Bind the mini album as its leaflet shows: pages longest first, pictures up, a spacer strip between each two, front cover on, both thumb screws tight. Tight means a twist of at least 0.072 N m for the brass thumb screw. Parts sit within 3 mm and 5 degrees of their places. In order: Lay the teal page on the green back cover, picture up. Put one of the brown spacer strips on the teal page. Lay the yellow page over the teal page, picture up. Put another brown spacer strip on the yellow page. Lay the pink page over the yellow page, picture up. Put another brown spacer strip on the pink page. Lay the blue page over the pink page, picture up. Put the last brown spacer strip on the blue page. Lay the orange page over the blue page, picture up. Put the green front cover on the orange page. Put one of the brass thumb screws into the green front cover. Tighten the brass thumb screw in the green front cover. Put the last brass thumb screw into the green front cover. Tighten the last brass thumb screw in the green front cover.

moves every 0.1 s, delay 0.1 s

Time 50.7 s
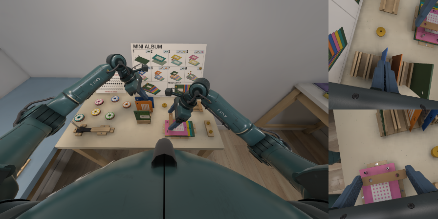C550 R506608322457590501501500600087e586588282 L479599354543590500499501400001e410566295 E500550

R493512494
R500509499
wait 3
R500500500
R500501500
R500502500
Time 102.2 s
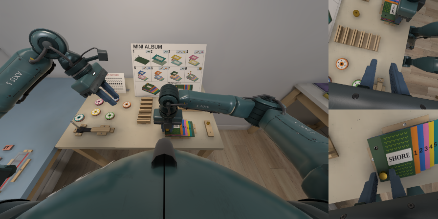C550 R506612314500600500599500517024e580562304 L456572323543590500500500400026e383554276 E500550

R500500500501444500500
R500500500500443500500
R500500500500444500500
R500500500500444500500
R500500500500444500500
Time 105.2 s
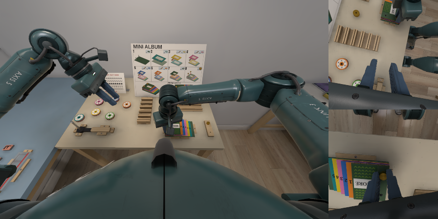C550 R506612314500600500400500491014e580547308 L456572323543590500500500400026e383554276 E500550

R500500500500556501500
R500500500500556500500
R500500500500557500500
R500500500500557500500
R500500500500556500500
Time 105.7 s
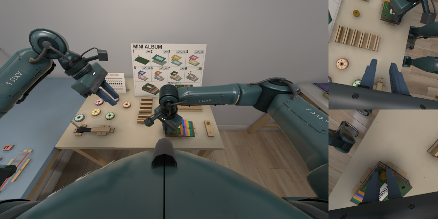C550 R506612314500600500441500581014e580551307 L456572323543590500500500400026e383554276 E500550

R500500500500556501500
R500500500500557501500
R500500500500557500500
R500500500500556500500
R500500500500556500500
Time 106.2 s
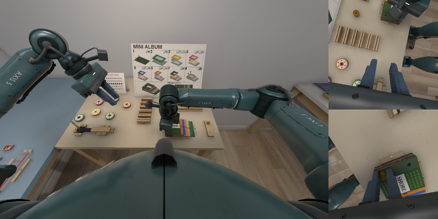C550 R506612314500600500539500592014e580557305 L456572323543590500500500400026e383554276 E500550

R500500500500556500500e500508497
R500500500500556500500
R499500500500556501500
R499500500500556501500
R500500500500557500500
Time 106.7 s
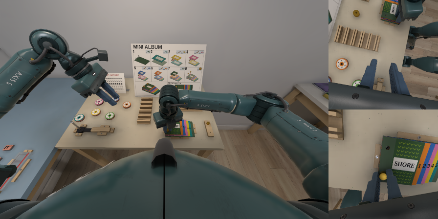C549 R502615316500600500599500515014e576565306 L451575325543590500500500400026e379557277 E500550

R500500499499557500500
R500500500499556500500
R500500500500556500500
R500500500500556500500
R500500500500556501500
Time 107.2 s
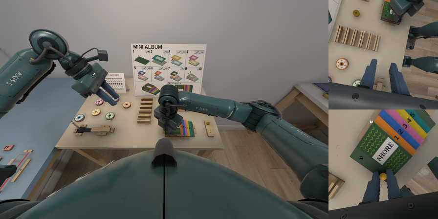C549 R502615316500600500564500423014e574572303 L451575325543590500500500400026e379557277 E500550

R500500500500553501500
R500500500500534500500
hold
R500500500500502500500
hold
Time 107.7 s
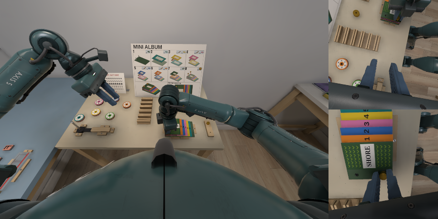C549 R502615316500600500518500402014e573576301 L451575325543590500500500400026e379557277 E500550

hold
R500500500500477500510
R500499500500454500500
R500499500500444500500
R500500500500444500500
R500500500500444500500
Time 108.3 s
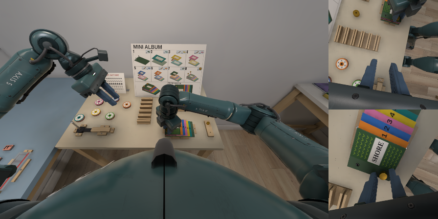C549 R502615316500600500573500431024e575571303 L451575325543590500500500400026e379557277 E500550

R500500500501444500500
R500500500501444500500
R500500500500443500500
R500500500500443500500
R500500500500444500500
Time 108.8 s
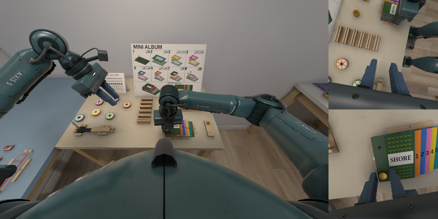C549 R502615316500600500596500527024e576564306 L451575325543590500500500400026e379557277 E500550

R500500500500444500500
R500500500500444500500
R500500500500444500500
R500500500500444500500
R500500500500443500500
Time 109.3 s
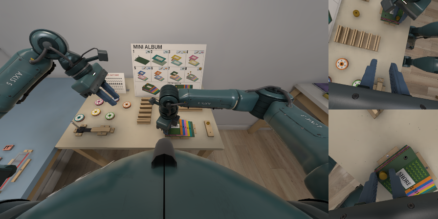C549 R502615316500600500527500596024e576558308 L451575325543590500500500400026e379557277 E500550

R500499500500443500500
R500500499500444500500
R500500500500444500500
R500500500500444500500
R500500500500444500500
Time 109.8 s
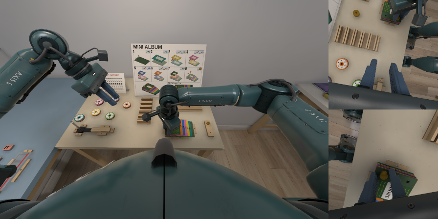C549 R502615316500600500431500573024e576553310 L451575325543590500500500400026e379557277 E500550

R500500500500443500500
R500500500500443500500
R500500500500444500500
R500500500500444500500
R500500500500444500500
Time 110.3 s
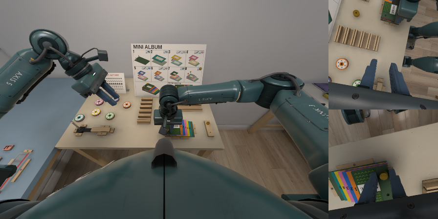C549 R502615316500600500402500479024e576548311 L451575325543590500500500400026e379557277 E500550

R500500500500444500500
R500500500500444500500
R500500500500447500500
R500500500500466500500
R500500500
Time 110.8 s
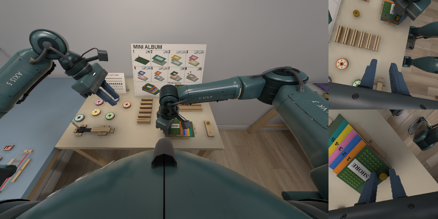C549 R502615316500600500463500407024e575545311 L451575325543590500500500400026e379557277 E500550

R500500500500498500500
hold
hold
R500500500500523500484
R500500500500546500500
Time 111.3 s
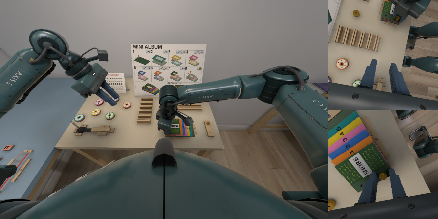C549 R502615316500600500456500410019e575546311 L451575325543590500500500400026e379557277 E500550

R500500500500556500500
R500500500500556500500
R500500500500556500500
R500500500500557500500
R500500500500557500500
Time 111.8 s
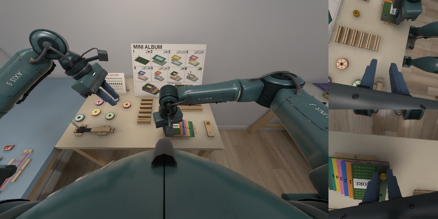C549 R502615316500600500400500491014e576550311 L451575325543590500500500400026e379557277 E500550

R500500500500556500500
R500500500500556500500
R500500500500557500500
R500500500500557501500
R500500500500556501500
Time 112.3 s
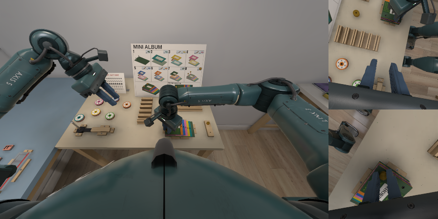C549 R502615316500600500441500581015e576554309 L451575325543590500500500400026e379557277 E500550

R500500500500556500500
R500500500500556500500
R500500500500556500500e500507498
R500500500500556500500
R500500500500557500500
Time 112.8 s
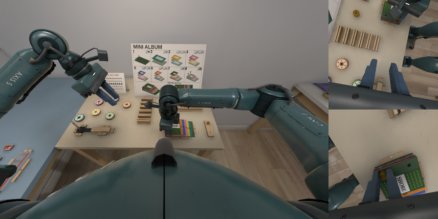C549 R502615316500600500538500593014e576559308 L451575325543590500500500400026e379557277 E500550

R500500500500557501500
R500500500500556501500
R500500500500556500500
R499500500499556500500
R499500500499556500500
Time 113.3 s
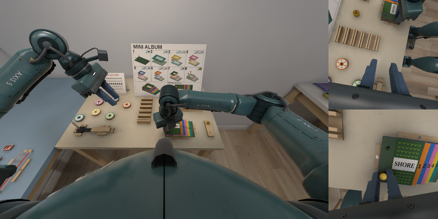C550 R506613314500600500599500515014e580562304 L456572323543590500500500400026e383554276 E500550

R500500499500557500500
R500500500500557500500
R500500500500556500500
R500500500500556500500
R500500500500556500500
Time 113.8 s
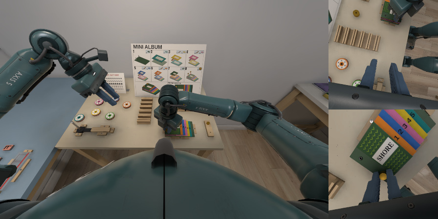C550 R506613314500600500563500423014e579569300 L456572323543590500500500400026e383554276 E500550

R500500500500553501500
R500500500500534501500
hold
hold
R500500500500500500500
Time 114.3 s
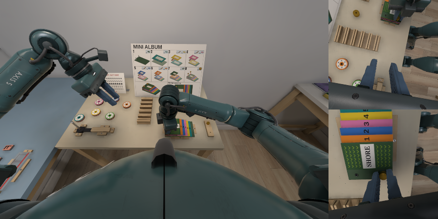C550 R506613314500600500518500402014e578573298 L456572323543590500500500400026e383554276 E500550

hold
R500500500500496500510
R500500500500477500500
R500499500500456500500
R500499500500446500500
R500500500501444500500
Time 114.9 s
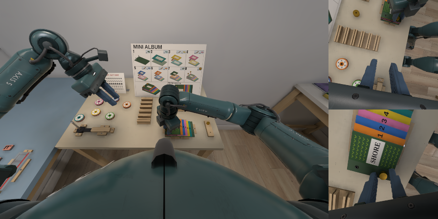C550 R506612314500600500565500424024e579569301 L456572323543590500500500400026e383554276 E500550

R500500500501444500500
R500500500500444500500
R500500500500444499500
R500500500500444499500
R500500500500444500500
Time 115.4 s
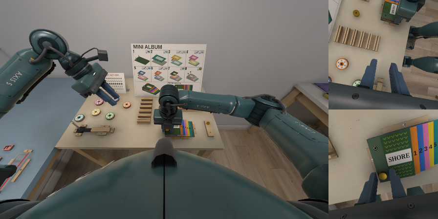C550 R506613314500600500599500516024e580562304 L456572323543590500500500400026e383554276 E500550

R500500500500444500500
R500500500500443500500
R500500499500443500500
R500500500500444500500
R500500500500444500500
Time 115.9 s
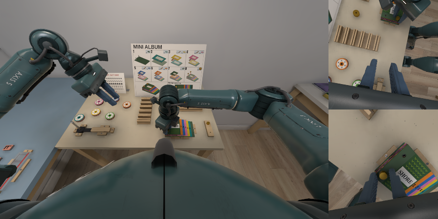C550 R506613314500600500537500593024e580556306 L456572323543590500500500400026e383554276 E500550

R500500500500444500500
R500500500500444500500
R500500500500443500500
R500500500500443500500
R500500500500444500500
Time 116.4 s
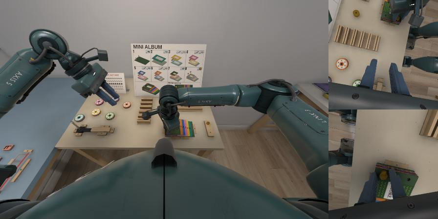C550 R506613314500600500439500580024e580551307 L456572323543590500500500400026e383554276 E500550

R500500500500444500500
R500500500500444500500
R500500500500444500500
R500500500500443500500
R500500500500443499500
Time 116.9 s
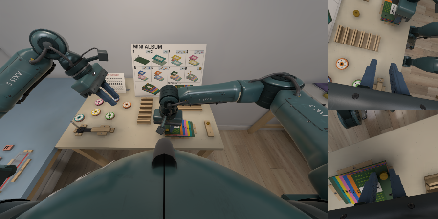C550 R506613314500600500401500489024e580546308 L456572323543590500500500400026e383554276 E500550

R500500500500444499500
R500500500500444500500
R500500500500444500500
R500499500500448500500
R500500500500467500500
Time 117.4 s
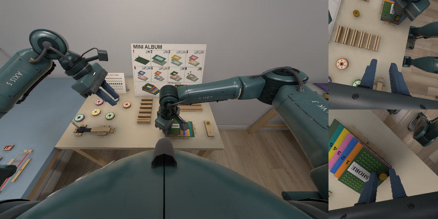C550 R506612314500600500456500410024e579543309 L456572323543590500500500400026e383554276 E500550

R500500500500487500500
hold
hold
R500500500500523500482
R500500500500546500500
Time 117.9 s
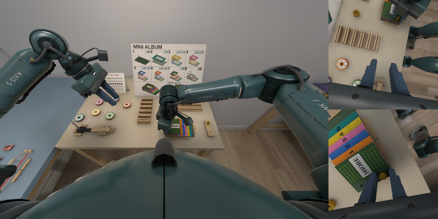C550 R506612314500600500456500410020e579543309 L456572323543590500500500400026e383554276 E500550

R501501500500556500500
R500501500500556500500
R500501500500556500500
R500501500500556500500
R500501500500557500500
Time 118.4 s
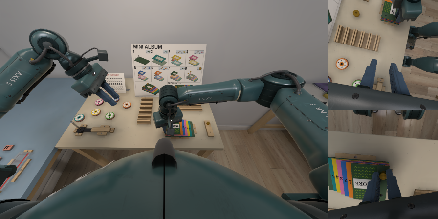C549 R502615316500600500400500490014e575549311 L451575325543590500500500400026e379557278 E500550

R500501500500557500500
R500501500500556501500
R501501500500556501500
R501501500500556501500
R500501500500556500500
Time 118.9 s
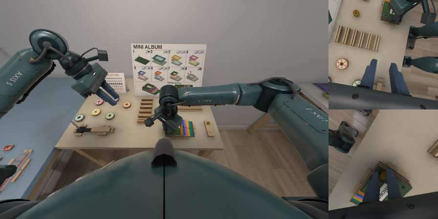C550 R506613314500600500441500581014e580551307 L456572323543590500500500400026e383554276 E500550

R500501500500556500500
R500501500500557500500
R500501500500557501500e501507498
R500501500500556501500
R500501500500556500500
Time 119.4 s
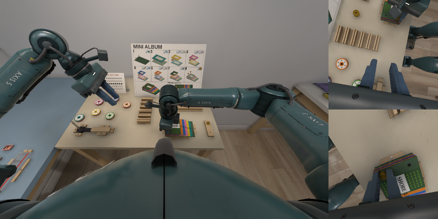C550 R506612314500600500539500592014e581555306 L456572323543591500500500400026e383554276 E500550

R500501500500556500500
R500501500500556500500
R500501500500556500500
R499501500500556500500
R499501500500556501500
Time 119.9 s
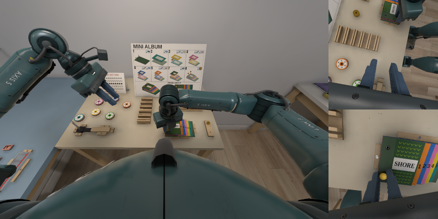C550 R506612314500600500599500515014e580561304 L456572323543590500500500400026e383554276 E500550

R499501500500556501500
R500500500499557501500
R500500500499557500500
R500500500500554500500
R499500500500541500500
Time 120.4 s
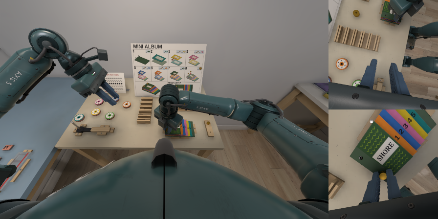C550 R506612314500600500565500424014e579568301 L456572323543590500500500400026e383554276 E500550

R500500500500483500500
hold
hold
hold
hold
R500500500500522500500
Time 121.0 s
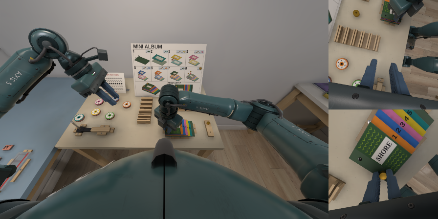C550 R506612314500600500575500434014e579567301 L456572323543590500500500400026e383554276 E500550

R500500500500544500500
R500500500499554500500
R500500500500552500500
R500500500500534500500
hold
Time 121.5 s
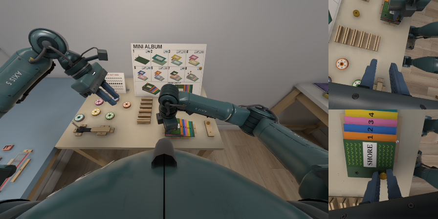C550 R506612314500600500510500401015e578573299 L456572323543590500500500400026e383554276 E500550

hold
hold
R500500499500500500510
hold
hold
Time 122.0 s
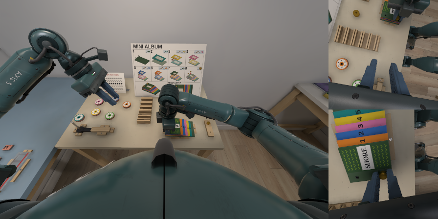C550 R506612314500600500506500400024e577573298 L456572323543590500500500400026e383554276 E500550

hold
R501496501
R501489501
R503484501500489500509
R507482501500469500500e509479509
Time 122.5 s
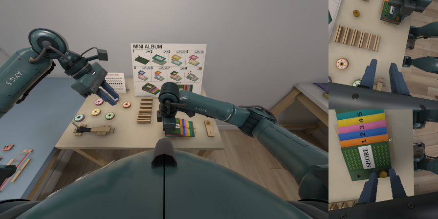C550 R507609314500600500511500401026e578571300 L456572323543590500500500400026e383554276 E500550

R514486503500454500500e518470510
R519493505500449500500e523474505
R523499506500449500500
R524502505500449500500
R525502506500449500500
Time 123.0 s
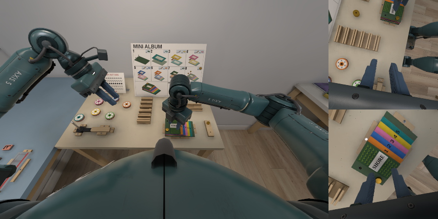C550 R517605316500600500584500446033e589560301 L456572323543590500500500400026e383554276 E500550

R525502506500448500500
R524502506500448500500
R524502506500449500500
R524501506500449500500
R525501506500448500500
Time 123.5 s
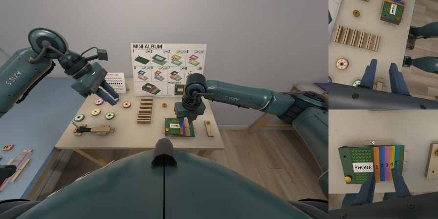C550 R530606320500600499593500536033e601554297 L456572323543590500500500400026e383554276 E500550

R524502506500448500500
R524502505500448500500
R524501506501448500500
R525501506501448500500
R525502506500449500500
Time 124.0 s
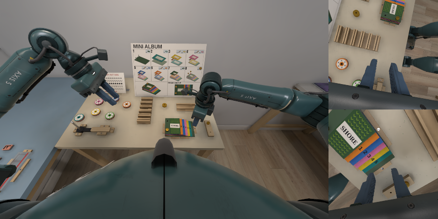C550 R543607323500600500525500597033e610550291 L456572323543590500500500400026e383554276 E500550

R524502506500449499500
R524502506500448500500
R524501506500448500500
R523501505500449500500
R520502505500449500500
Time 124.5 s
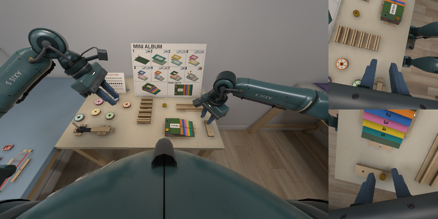C550 R555607326500600500437500578033e618547284 L456572323543590500500500400026e383554276 E500550

R514502504500459500500
R506500502500479500500
R501499500
hold
R500500500
R500506500500500500492
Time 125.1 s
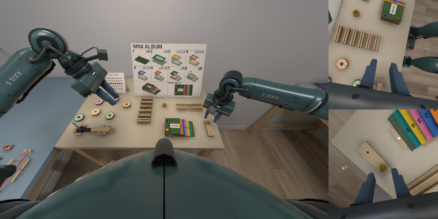C550 R559608326500600500413500550033e619546282 L456572323543590500500500400026e383554276 E500550

R500516500
R500521500
R500519499
R500512499
R500506500
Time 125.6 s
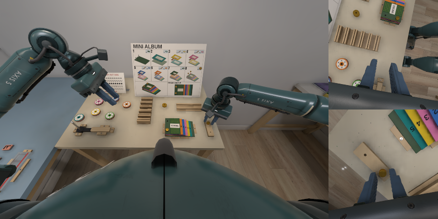C550 R559616326500600499413500550025e618549282 L456572323543590500500500400026e383554276 E500550

hold
hold
R500499500500500500483
hold
hold
